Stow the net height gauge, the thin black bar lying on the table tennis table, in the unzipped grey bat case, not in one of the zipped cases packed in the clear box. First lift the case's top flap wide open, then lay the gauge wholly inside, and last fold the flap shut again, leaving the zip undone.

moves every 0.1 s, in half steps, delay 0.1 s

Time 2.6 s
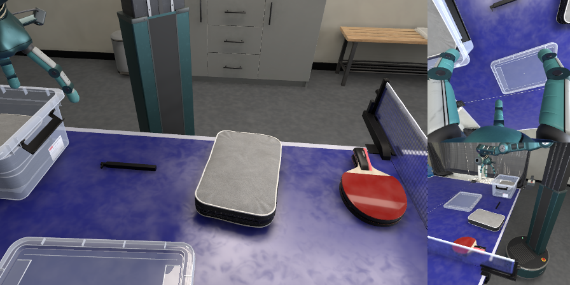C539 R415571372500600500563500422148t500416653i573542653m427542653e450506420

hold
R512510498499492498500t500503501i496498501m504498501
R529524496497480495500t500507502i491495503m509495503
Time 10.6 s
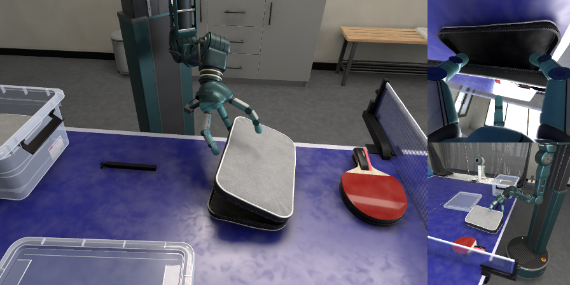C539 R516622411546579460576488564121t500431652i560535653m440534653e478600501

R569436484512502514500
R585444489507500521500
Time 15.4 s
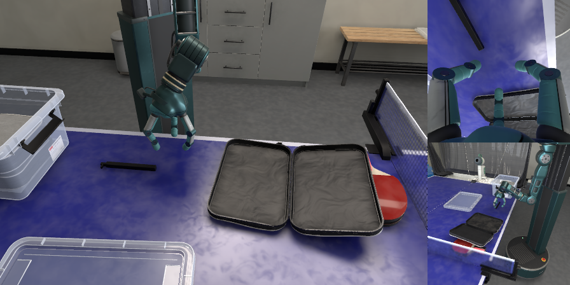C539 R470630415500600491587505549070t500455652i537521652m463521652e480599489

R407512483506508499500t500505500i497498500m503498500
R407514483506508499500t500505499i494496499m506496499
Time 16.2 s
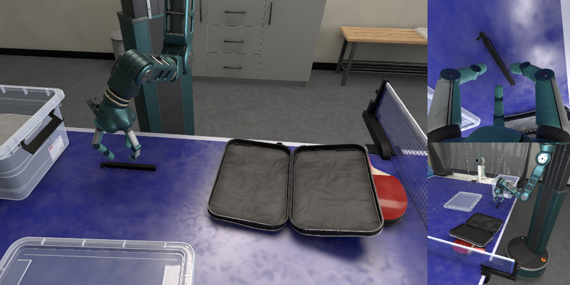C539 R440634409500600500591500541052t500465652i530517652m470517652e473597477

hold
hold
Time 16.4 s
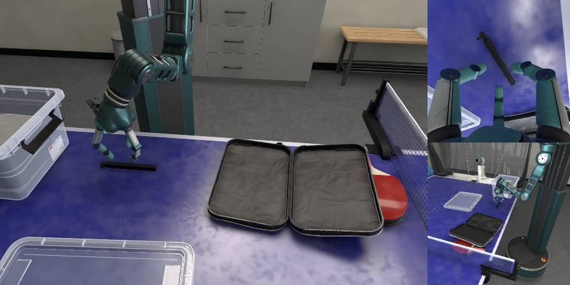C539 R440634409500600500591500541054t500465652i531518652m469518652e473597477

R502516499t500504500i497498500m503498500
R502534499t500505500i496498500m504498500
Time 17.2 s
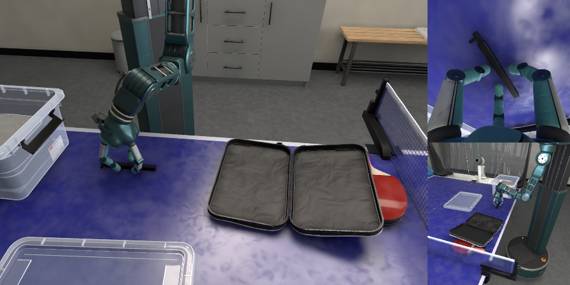C539 R440646409500600500591500541039t500474652i525514652m475514652e474598479

Rt500505500i496498500
Rt500505500i496498500m504498500
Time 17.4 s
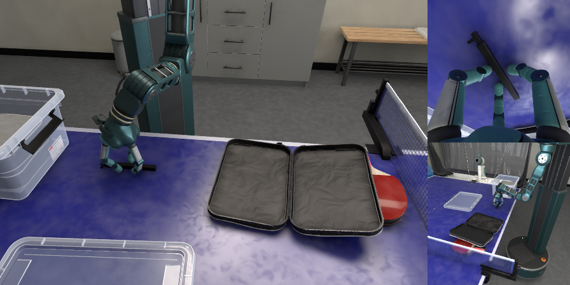C539 R440647409500600500591500541034t500477652i523513652m477513652e474598479

Rt500505500i496498500m504498500
Rt500505500i496498500m504498500
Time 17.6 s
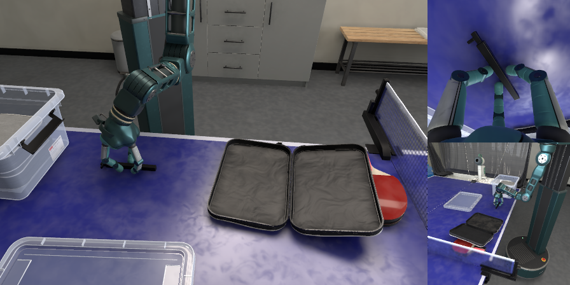C539 R440647409500600499591500541029t500480652i521512652m479512652e474598479

Rt500505500i496498500m504498500
Rt500505500i496498500m504498500
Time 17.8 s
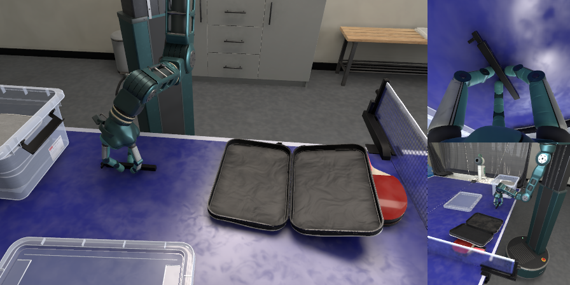C539 R440647409500600499591500541024t500483652i518511652m481511652e474598479

Rt500500499i501500500m504498500
Rt500499499m504498500
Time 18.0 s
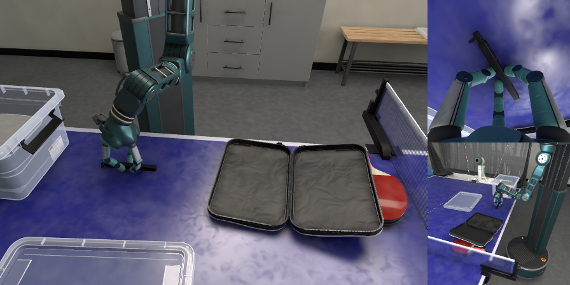C539 R440647409500600499591500541020t500485653i518510653m483510652e474598479

Rm504498500
R500496500m504498500
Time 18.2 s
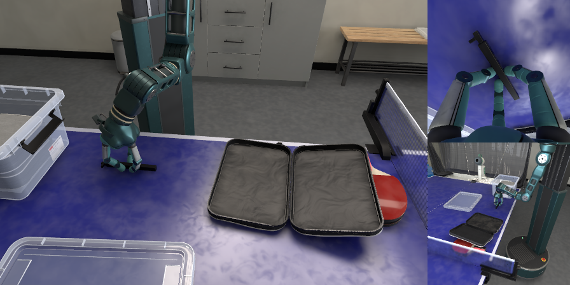C539 R440647409500600499591500541020t500484652i518511653m485509652e474598479

R504472498m504497500
R510444497t500499501m505497500
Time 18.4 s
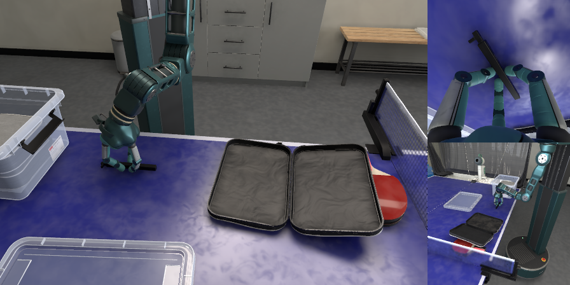C539 R440647409500600500591500541019t500484652i519511653m487507653e474598479

R521440493m505497500
R528450492t500501500i497498499m503499499
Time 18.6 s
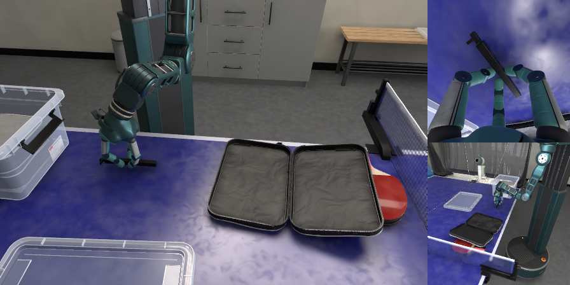C539 R441641408500600499591501541018t500483652i519511653m489506653e474598478

R520470494502500499500t500506497i492495496m507496495
R506490499t500510495i487492493m511494492
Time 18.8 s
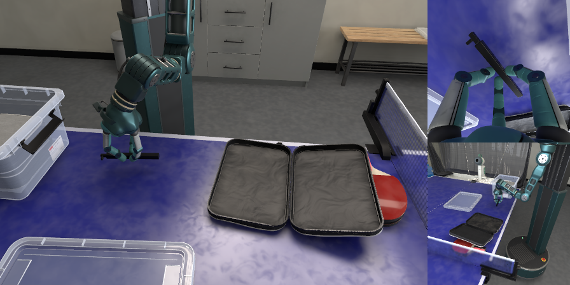C539 R445635408500600499591501541017t500483653i519511653m491505653e475597477

Rt500510495i485491492m512493491
Ri486492493
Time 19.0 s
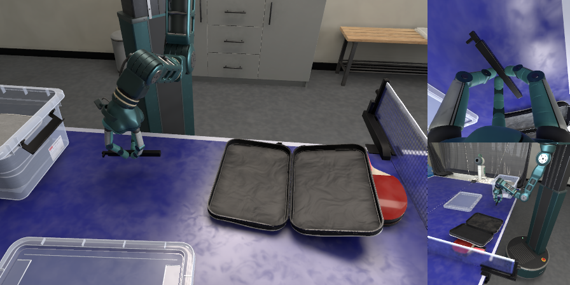C539 R445634407500600500591500541012t500487651i518511652m492504651e475597476

R504500500t500504498m510494493
R528498497500496500500m510494494
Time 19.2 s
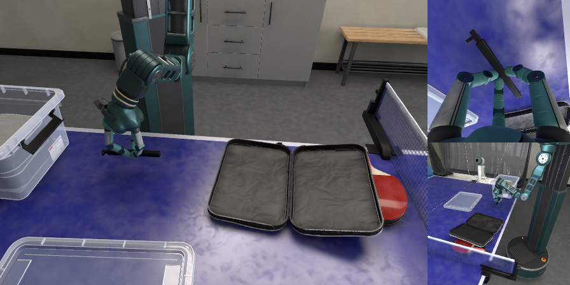C539 R445634408500600500591500541010t500490649i518511652m493504651e475597476

R554496494500490500500
R579494490500484500500
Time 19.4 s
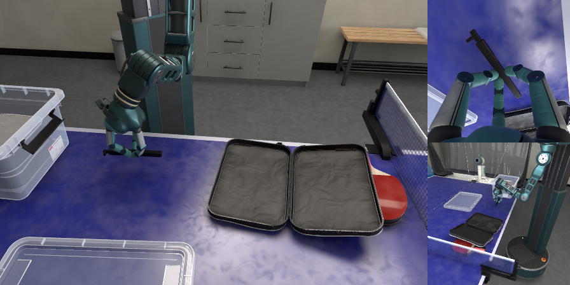C539 R448634407500600500591500542010t500490649i518511652m493504650e475597476

R595494488500480500500
R601496490500478500500
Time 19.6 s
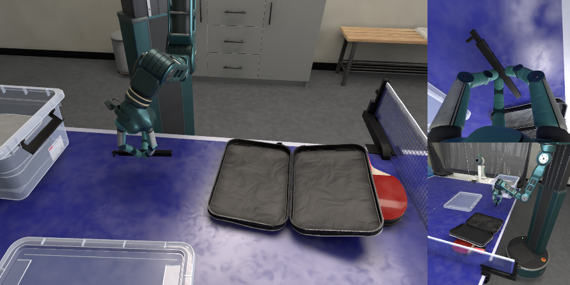C539 R456633406500600500588500547010t500490649i518511652m493504651e477597477

R601498490500478500500
R601498490499480498500
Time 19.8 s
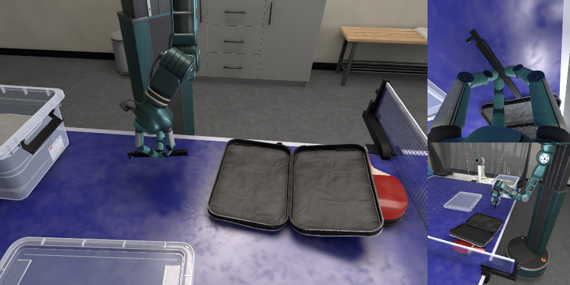C539 R467633405499600500584501554010t500490649i518511652m493504651e480597477

R603498489501480497500
R601500490502478499500
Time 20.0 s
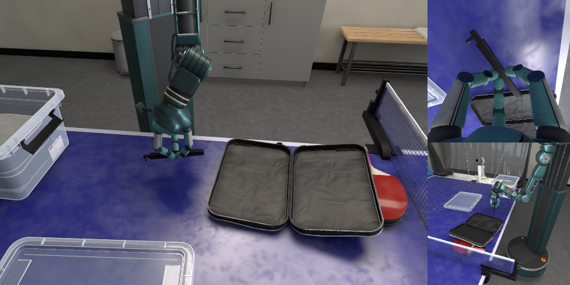C539 R478632405499600500579501561010t500490649i518511652m493504651e483597477

R598502489500478500500
R598504489499480498500
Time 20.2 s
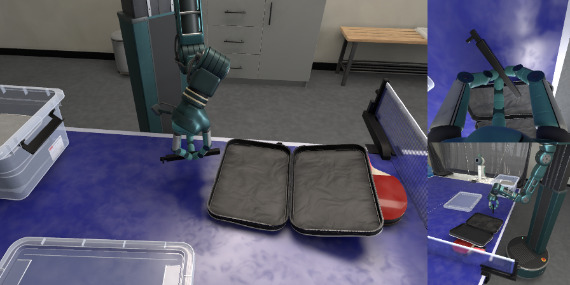C539 R490632404499600500574500567010t500490649i518511652m493504651e486597475

R596504493501480497500
R593506492501480497500
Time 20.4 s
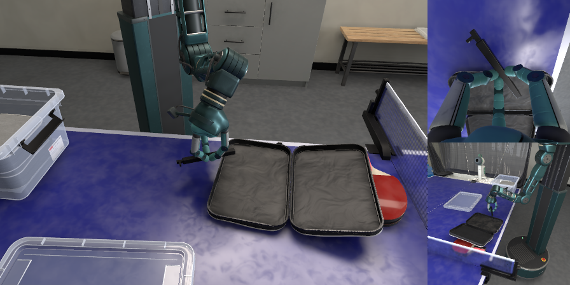C539 R501633403499600500569501573010t500490649i518511652m493504651e489596473

R590508491499480498500
R587514490499478498500
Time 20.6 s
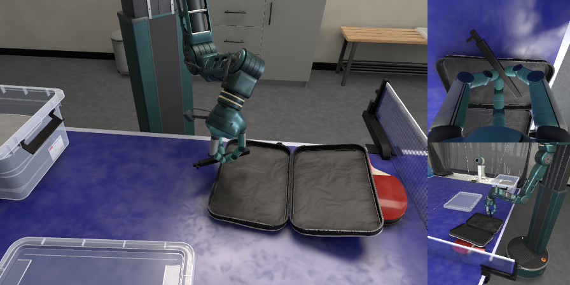C539 R511634402500600500563500578010t500490649i518511652m493504651e493595472

R579524490500476500500
R551538494500480500500
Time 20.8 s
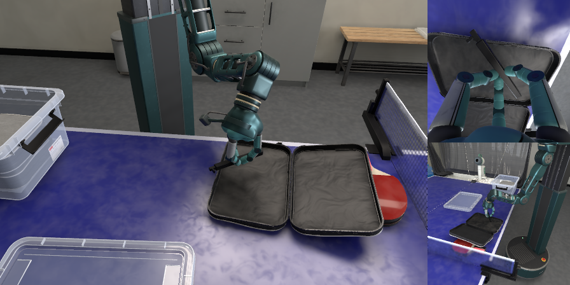C539 R521635401500600500556500583010t500490649i518511652m493504651e497593470

R522546495499488498500
R506542499t500498500i491495496m503498497
